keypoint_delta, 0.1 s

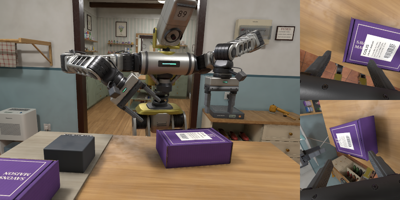R 0 170 656, 76 64 13, -63 77 -11, 79. L 263 182 717, 0 100 -1, -99 0 -17, 82. Base. Camera 355, 1 21 98, 100 -3 0

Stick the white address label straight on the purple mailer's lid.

R500500500501500500500500500 L527490508493500500509500503
